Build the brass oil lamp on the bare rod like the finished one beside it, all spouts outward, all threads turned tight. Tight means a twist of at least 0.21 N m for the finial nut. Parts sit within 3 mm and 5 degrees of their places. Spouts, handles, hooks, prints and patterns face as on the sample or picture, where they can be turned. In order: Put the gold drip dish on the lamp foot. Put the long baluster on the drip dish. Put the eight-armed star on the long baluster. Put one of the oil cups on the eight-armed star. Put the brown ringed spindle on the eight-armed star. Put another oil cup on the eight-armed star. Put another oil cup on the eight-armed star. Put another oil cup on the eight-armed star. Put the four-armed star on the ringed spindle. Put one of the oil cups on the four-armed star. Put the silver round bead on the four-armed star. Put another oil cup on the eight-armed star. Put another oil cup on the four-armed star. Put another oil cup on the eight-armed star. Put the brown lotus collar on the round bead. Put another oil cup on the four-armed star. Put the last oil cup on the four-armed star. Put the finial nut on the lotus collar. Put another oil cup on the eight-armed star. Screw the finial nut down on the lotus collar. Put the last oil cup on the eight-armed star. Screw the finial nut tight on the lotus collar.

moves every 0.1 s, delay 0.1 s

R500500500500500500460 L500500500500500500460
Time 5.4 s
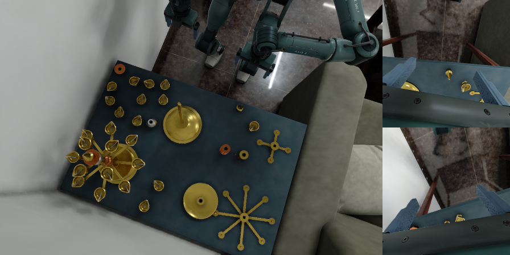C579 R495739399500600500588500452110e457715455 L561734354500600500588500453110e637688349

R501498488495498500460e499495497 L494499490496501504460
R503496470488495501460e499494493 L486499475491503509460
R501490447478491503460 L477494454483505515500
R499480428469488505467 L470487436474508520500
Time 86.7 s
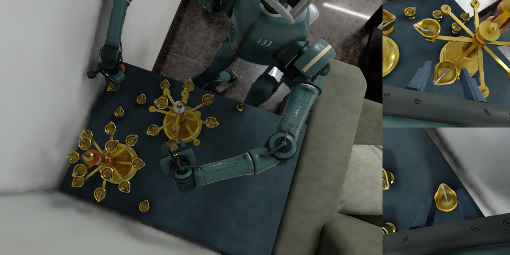C579 R416774352477594475428501569040e452700432 L486736283477576560594500535054e571695271

Le500517498
Le500516499
Le500516500
Re500497499 Le498516501
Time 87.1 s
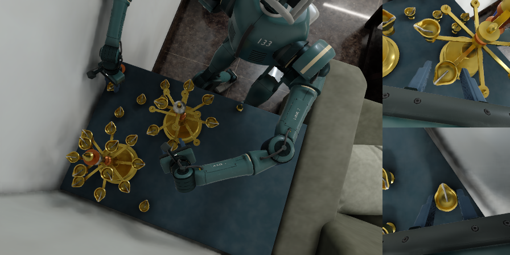C579 R416774351477594475428501569040e452700432 L486736283477576560594501535054e571701271

Re500495499 Le497518501
Le496516502
Le497516503
L501492498
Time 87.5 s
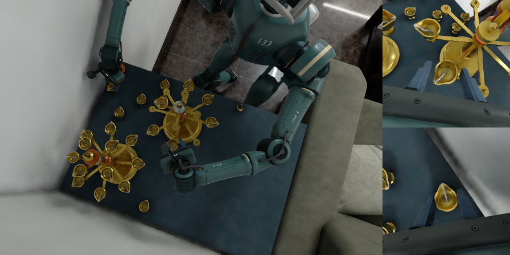C579 R416774351477594475428501569040e453700432 L486736283477576560594500535054e569710272

L502482495
L503469493499499500500
L504457493498498500500
L502449499497491499500
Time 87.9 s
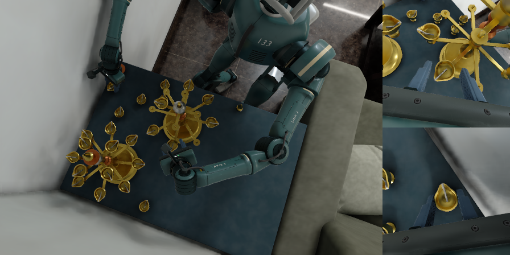C579 R416774351477594475428501569040e452700432 L487726281476577560593501536054e568704272

L499445508497483498500
R500500500 L497446517496478498500
L496449525496476498500
L494455534497475497500
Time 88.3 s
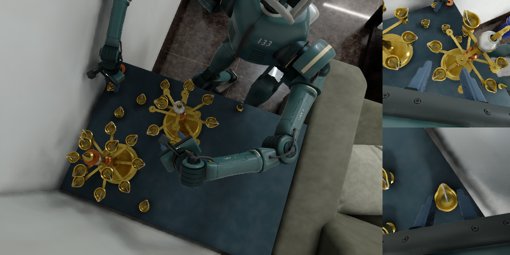C579 R416774351477594475428501569040e452700432 L487703286464581547581501559054e573692271

L493464541498475497500
L492479547498476497500
L492494552498475497500
R500492500 L492510552499475496500
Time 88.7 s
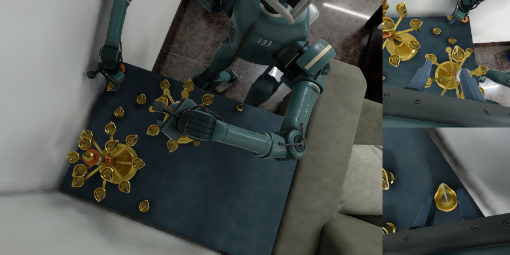C579 R416774351477594475428501569040e452700432 L484690304454584528554501584054e572682274

R500483499 L493522551499475496500
R505472491499499500500 L494530548500476496500
R511465482500497500500 L495534544500476496500
R517461473500495501500 L495539541500475496500
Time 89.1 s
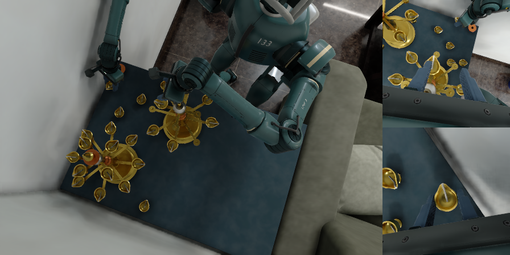C579 R417767350477594474428502569040e453697432 L481698324452587512524501597054e567678279

R522460467500494500500 L495541540501475496500
R524461464500493500500 L496544536501476496500
R525463463500493500500e505480471 L496547532501476496500
R527463463500493500500 L496551527501475497500
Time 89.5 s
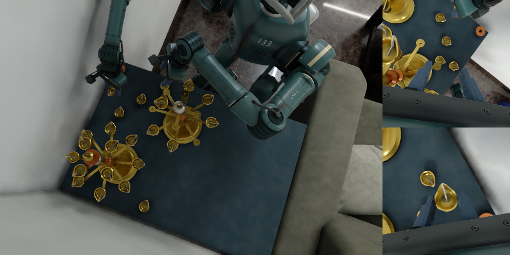C579 R427748334480594472421501561040e454688421 L479719343458590493483500599054e551677293

R528463464500493500500 L496553523502475497500
R529463465500493500500 L496555518503476497500
R529463467500493500500 L496556512503477497500
R532461468500493500500 L496555507502480497500
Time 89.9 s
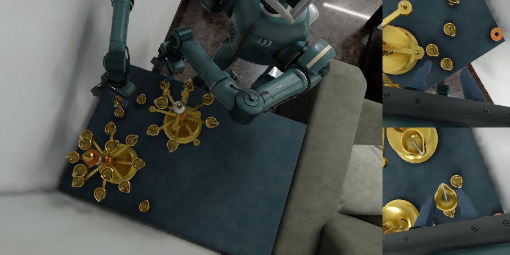C579 R438734321482594470415501553040e457682411 L478740352466592482453499588054e542683302

R534462472500493500500 L496548503501485498500
R537462475500493500500 L497537501501491499500
R540463478500493500500 L498525499501496500500
R543467481500493500500 L500512499
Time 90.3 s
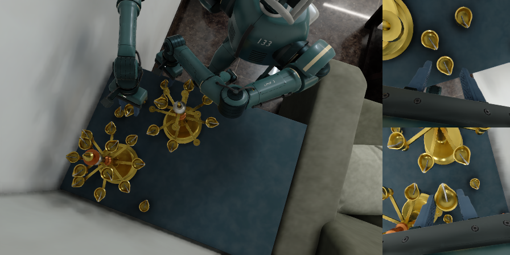C579 R453717308486594469410501544040e463675399 L476761353474594477433500574054e536693308

R547470482500493500500 L500504500
R549477482500493500500
R551483482499493500500e521486481
R546495484499494500500
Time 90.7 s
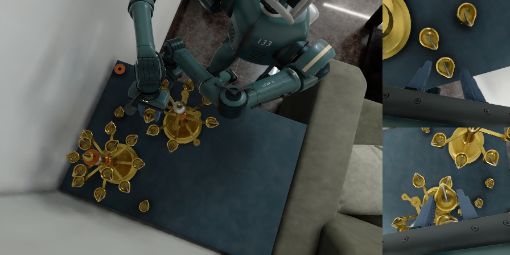C579 R473704300489594468406500534040e471668390 L476764353474594477432499574054e536695308

R538507487500496499500
R524515492500498499500
R511516496
R503511499500499500500
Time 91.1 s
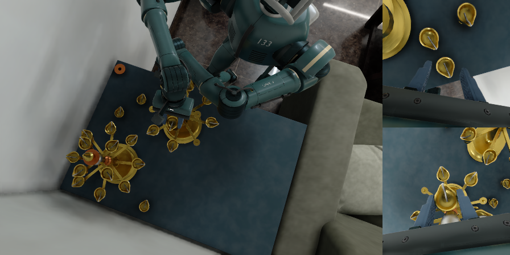C579 R490706294491594467404501528040e477667383 L476764353474594478432499574054e536695308

R501505500
hold
hold
R499504500500501500500 L500508499
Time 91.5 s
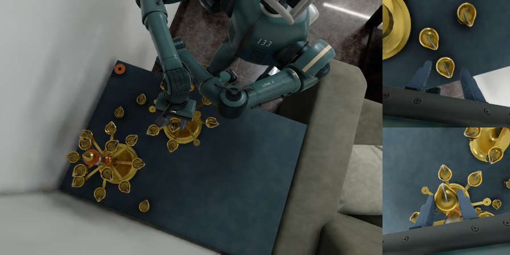C579 R490708294491594467404501527040e476668383 L476764353474594477432499574054e536695308

R499508500 L499515498
R500511500501501500500 L498518499
R500509500 L498517499
R500506500 L499516499
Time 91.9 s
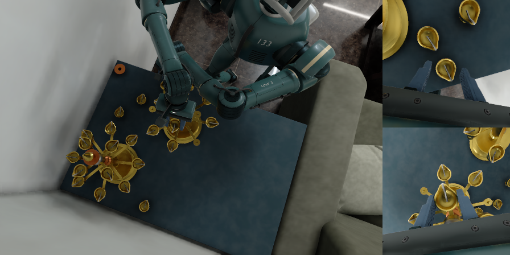C579 R490711294491594467404501528040e476669383 L475769353474594478432499574054e535698309

L499513499
L499508499
hold
hold
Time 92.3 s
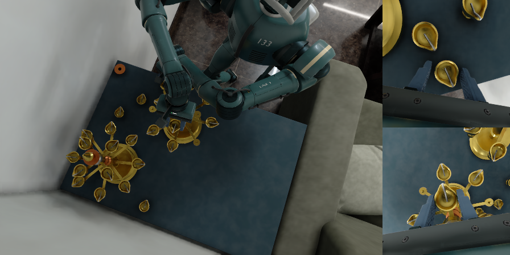C579 R490713294491594468404501529040e476669383 L475775352474594478432499574054e535701309

hold
R500500500500500500514 L500499500500500500460
L500499500500500500460
L500500500500500500460
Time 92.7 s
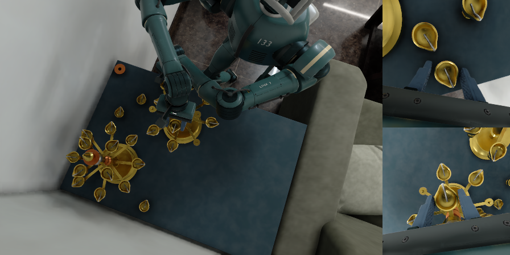C579 R490713294491594468404501529053e475669383 L475775352474594478432499574045e535701309

L500500500500500500460
L500500500500500500490
L500500500500500500490
R500495501 L500500500500500500490
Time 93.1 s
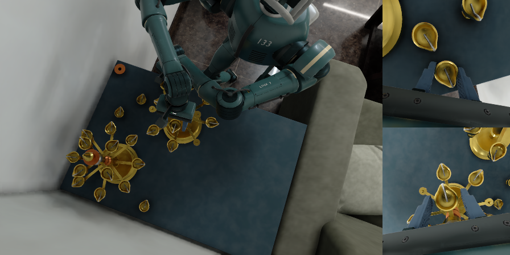C579 R490713294491594468404501529054e475669383 L475775352474594478432499574039e535701309

R501486502
R502474509499501500500
R504465519497502500500
R505463531495503501500
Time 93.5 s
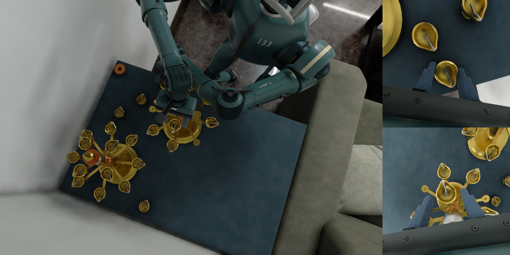C579 R491703298490593466405501530054e476665387 L475775352474594478432499574039e535701309

R506467542493504502500
R506476550492505503500
R503484555492505503500e488488558
R497491557492505503509
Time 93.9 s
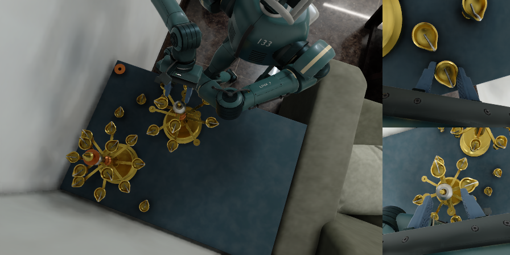C579 R493691319484588456407501536054e471658409 L475775352474594478432499574039e535701309

R491498557492505503500
R483504555492506503500
R475510552492506503500
R468515548492505504500
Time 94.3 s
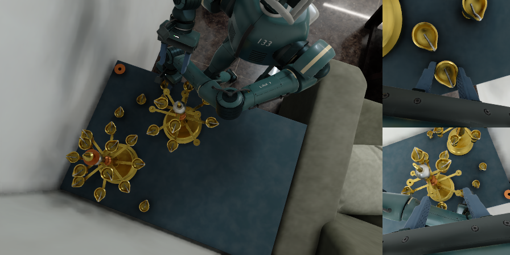C579 R487693343475581446410502544063e465664436 L475775352474594478432499574039e535701309

R463517544493505504500e496537560
R459520541493506504500e501542558
R458521538492506504500
R457523535493505504500
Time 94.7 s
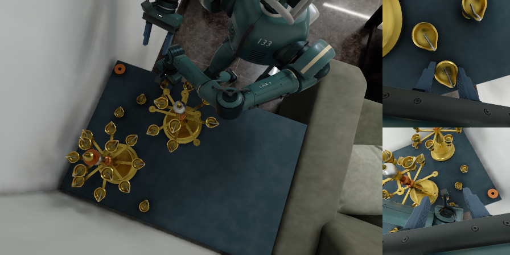C579 R470701361466572439414502551063e465683462 L475775352474594478433499574039e535701309

R456525532493505505500
R456529529495506504500 L500494500
R458533526497506502500 L500484500
R461539521499506501500 L500471499500503500500
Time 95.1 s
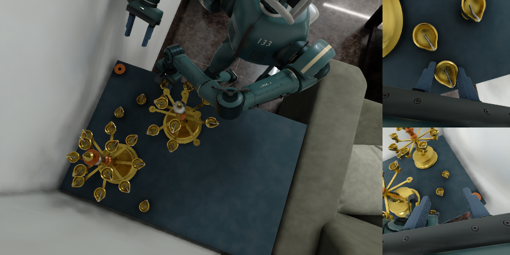C579 R453712372458565436417502556063e472699476 L475773352474594478432499574039e535701309

R462544516500506501500 L501457499500509499500
R465548510500505501500 L502446498500517499500
R470551506500505500500 L504441497500526500500
R474553500500505500500 L507441494500531500500
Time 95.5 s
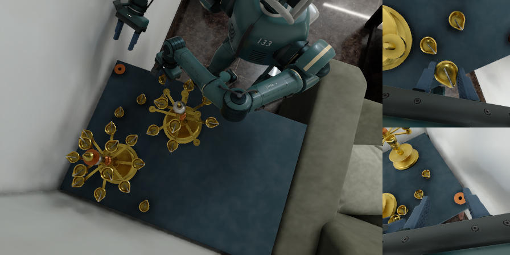C579 R437732379452564439422502563063e479708484 L475753352471594483448499585039e538691305

R476555496500505500500 L511440490500532500500
R481552493500505500500 L516444486500532499500
R485548491500504500500 L521448481500532499500
R489540490 L526452476500532500500
